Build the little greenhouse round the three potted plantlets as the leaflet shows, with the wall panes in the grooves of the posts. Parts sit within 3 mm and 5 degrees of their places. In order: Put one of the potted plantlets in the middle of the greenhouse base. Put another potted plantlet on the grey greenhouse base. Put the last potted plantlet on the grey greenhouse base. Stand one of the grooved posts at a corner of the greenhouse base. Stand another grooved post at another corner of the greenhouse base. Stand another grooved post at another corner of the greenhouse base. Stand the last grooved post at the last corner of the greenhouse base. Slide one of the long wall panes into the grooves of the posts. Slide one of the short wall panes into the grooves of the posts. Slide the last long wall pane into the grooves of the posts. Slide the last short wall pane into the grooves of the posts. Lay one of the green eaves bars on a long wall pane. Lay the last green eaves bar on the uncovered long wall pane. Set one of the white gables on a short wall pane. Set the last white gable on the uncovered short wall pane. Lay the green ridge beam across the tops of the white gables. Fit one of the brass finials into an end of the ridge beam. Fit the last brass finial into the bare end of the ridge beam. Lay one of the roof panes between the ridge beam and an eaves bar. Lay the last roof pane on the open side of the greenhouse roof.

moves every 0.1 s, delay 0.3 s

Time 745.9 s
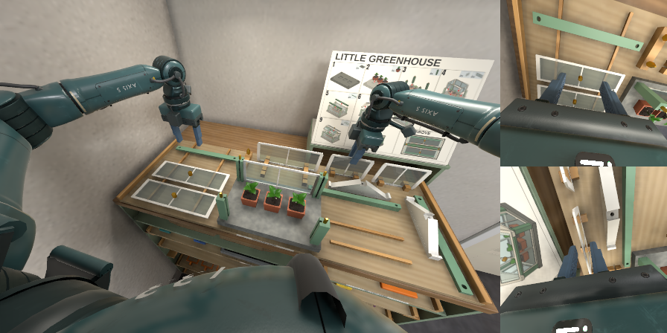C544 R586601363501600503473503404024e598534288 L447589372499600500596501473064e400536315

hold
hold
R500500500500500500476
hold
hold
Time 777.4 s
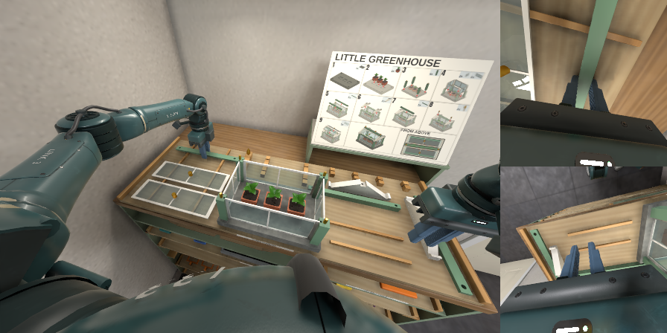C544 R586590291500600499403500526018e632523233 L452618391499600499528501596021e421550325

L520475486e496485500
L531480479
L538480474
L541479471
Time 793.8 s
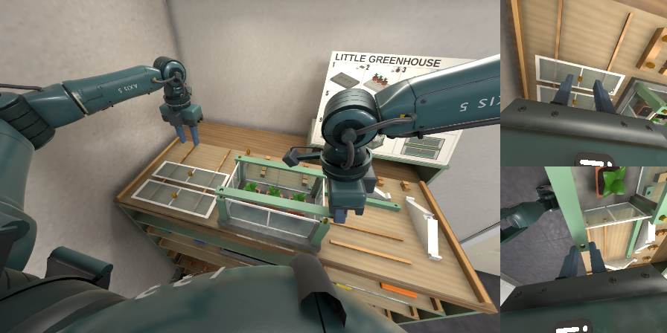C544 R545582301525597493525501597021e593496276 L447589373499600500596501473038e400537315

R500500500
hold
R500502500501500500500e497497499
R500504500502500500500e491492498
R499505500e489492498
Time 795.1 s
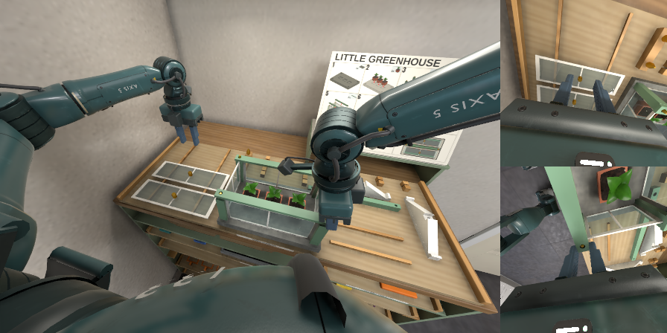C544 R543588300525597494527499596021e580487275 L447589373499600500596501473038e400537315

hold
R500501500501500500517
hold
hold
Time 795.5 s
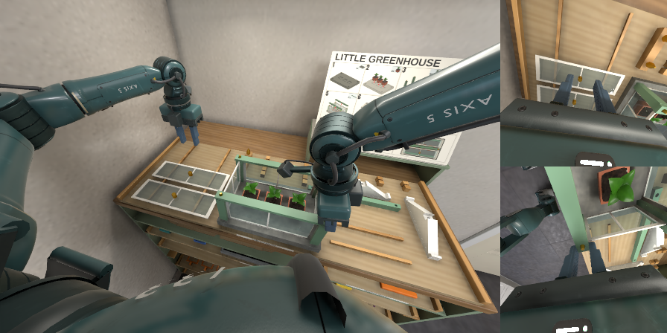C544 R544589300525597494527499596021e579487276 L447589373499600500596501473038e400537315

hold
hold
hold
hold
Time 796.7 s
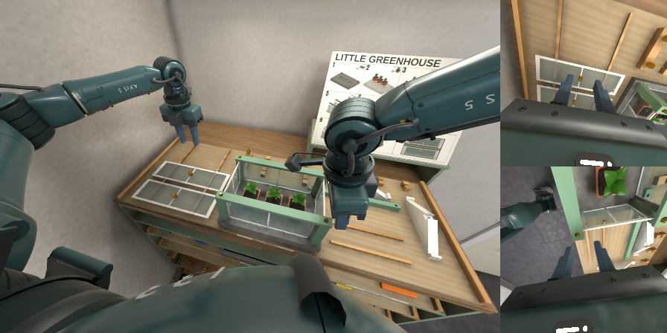C544 R548584302524597497517499598038e586485271 L447589373499600500596501473038e400537315

R552513510499469505500e560553466
R553513510499469504500e549554464
R552513510498469503500e537551466
R553513509497470503500e525540469
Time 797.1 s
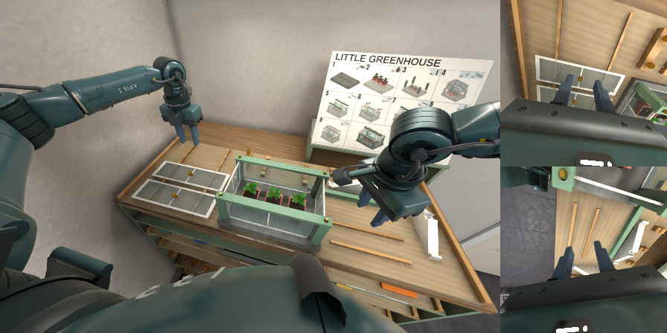C544 R569589306515599504476499597038e611499261 L447589373499600500596501473038e400537315

R553513508497470503500
R552513508496469503500
R552513508496469502500
R550512508496471502500
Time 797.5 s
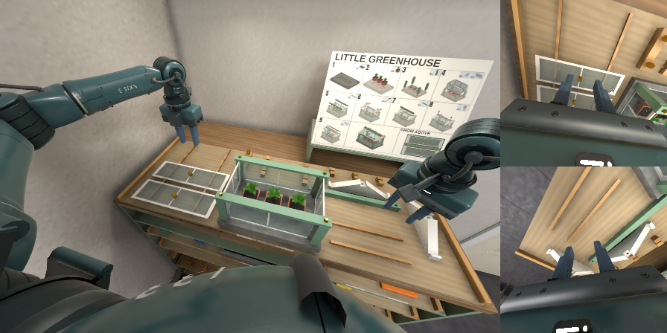C544 R592595310506600506436499577038e628520246 L447589373499600500596501473038e400537315

R540509506497477501500
R527506504498483500500
R513503502
R504500501500497499500
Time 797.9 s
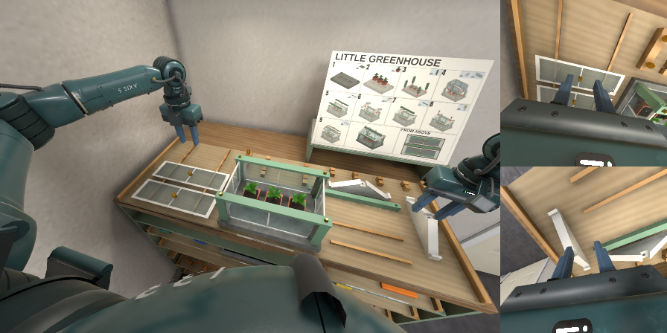C544 R614601313499600501409499542038e631526242 L447589373499600500596501473038e400537315

hold
hold
R500508501
R500515501
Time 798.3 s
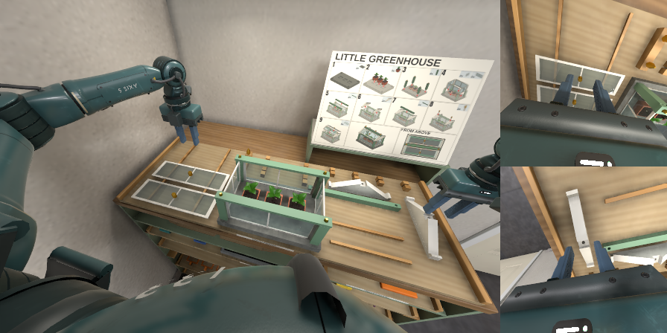C544 R622602314499600499404499527038e631528243 L447589373499600500596501473038e400537315

R500519500
R500520500
R500517500
R500512500
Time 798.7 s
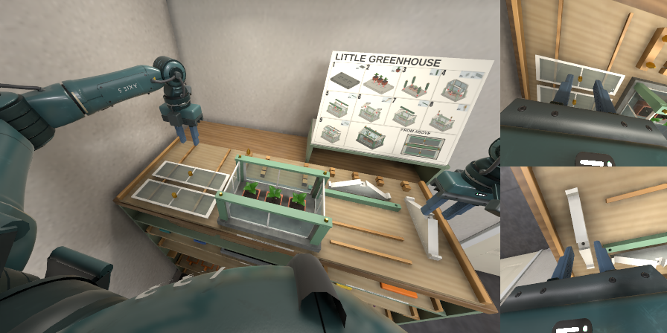C544 R622605314500600499404500527038e631528243 L447589373499600500596501473038e400537315

R500506500
hold
hold
R500500500
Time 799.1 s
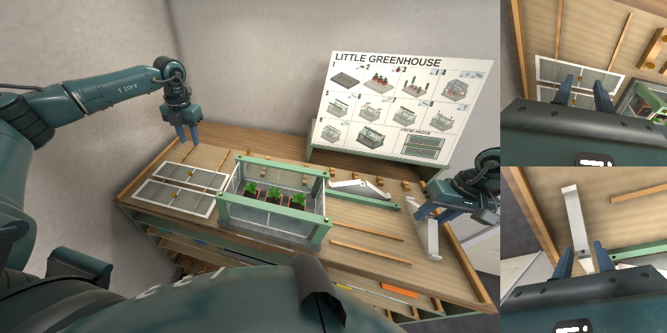C544 R622612314500600499404500527038e630531245 L447589373499600500596501473038e400537315

R500500500500500500462
hold
hold
hold
hold
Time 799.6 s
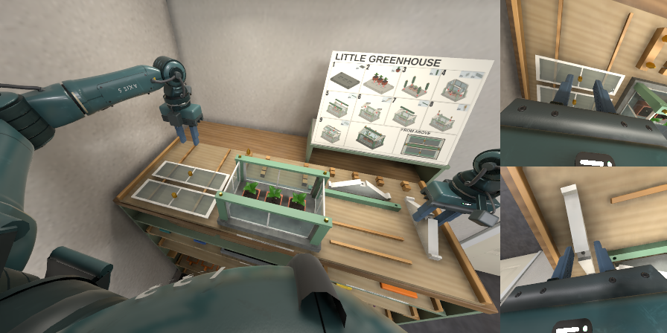C544 R622613314500600499404500527034e630531245 L447589373499600500596501473038e400537315

hold
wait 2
R500488500
R499476500
R494470500
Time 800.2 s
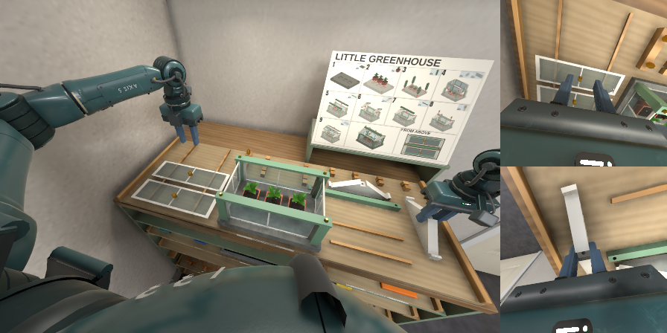C544 R622613314500600499404500527021e630531245 L447589373499600500596501473038e400537315

R487471501
R472475502
R458480502
R449482503
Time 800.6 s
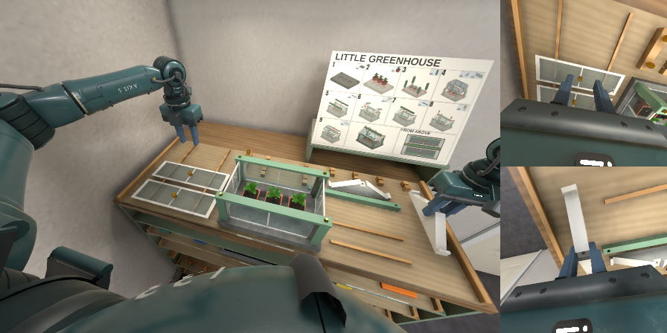C544 R620603314500600500404500527021e631529243 L447589373499600500596501473038e400537315

R445481504
R443480504
R443480503
R443480503e483481526
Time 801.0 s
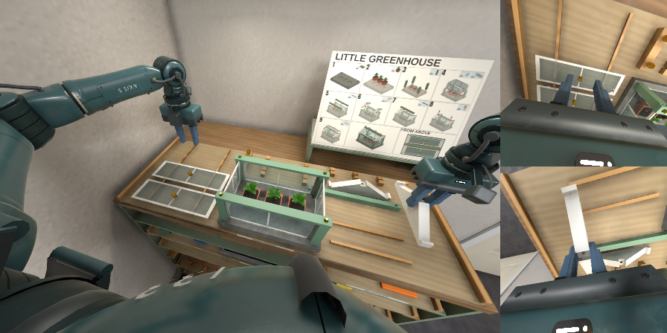C544 R602594315500600500404500527021e629525246 L447589373499600500596501473038e400537315

R443480503500501501500
R444479503
R445480503
R447481504
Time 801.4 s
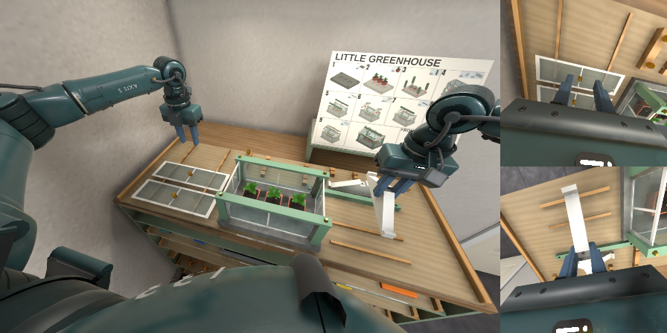C544 R577586317500600500404500527021e623518257 L447589373499600500596501473038e400537315

R453484503
R467493502
R482502501
R493504501
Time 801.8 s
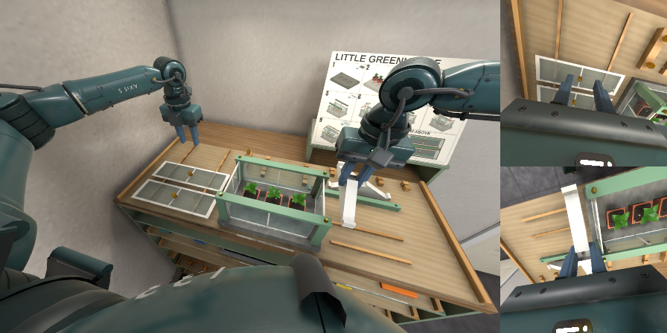C544 R554577318500600499404500528021e612512270 L447589373499600500596501473038e400537315

hold
R500500500
hold
hold
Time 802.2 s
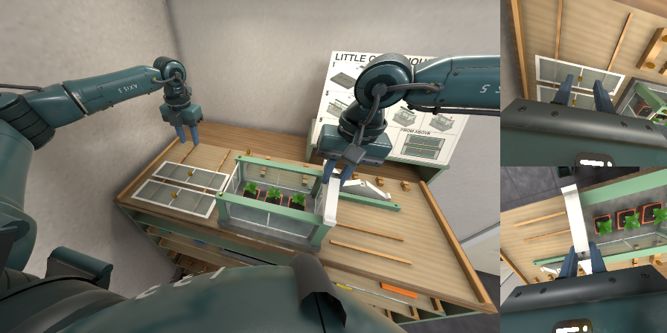C544 R546577319499600500404500528021e606510275 L447589373499600500596501473038e400537315

R500503500
R500507500
R500507500
R500505500
R500504500
R500504500
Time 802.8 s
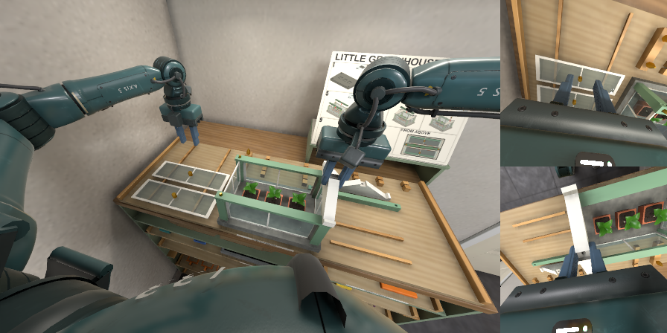C544 R546579319499600500404500528021e606511275 L447589373499600500596501473038e400537315

R500504500
R500504500
Re498497500
hold
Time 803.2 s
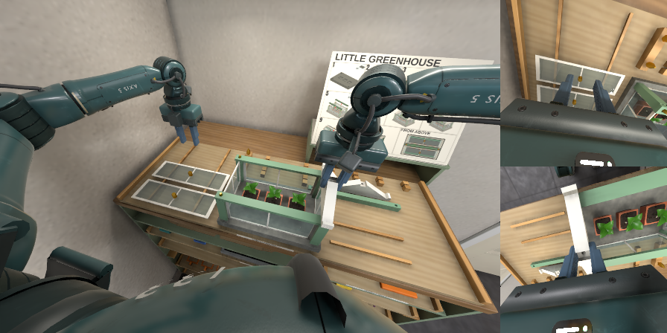C544 R546581319499600500404500528021e606512276 L447589373499600500596501473038e400537315

hold
R500501500500500500516
hold
hold
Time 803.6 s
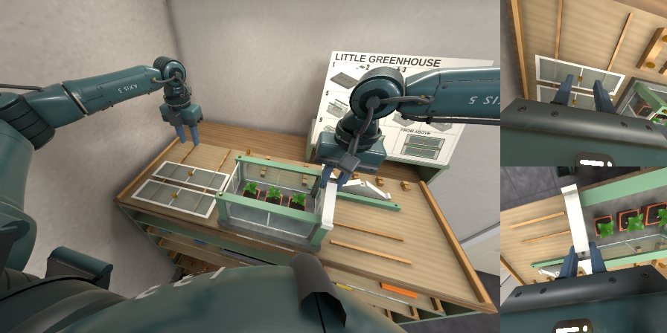C544 R546581319499600500404500528021e606511276 L447589373499600500596501473038e400537315

R500500500
hold
hold
R500489500
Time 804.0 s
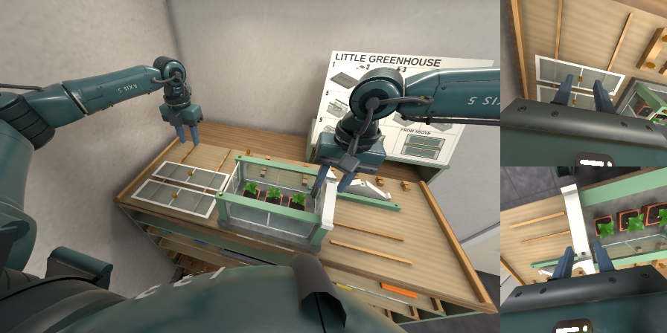C544 R546581319500600500404500528037e606511276 L447589373499600500596501473038e400537315

R501479501500499500500
R505476503500495500500
R511481506500489500500
R521489512500479500500
R531499518500469500500
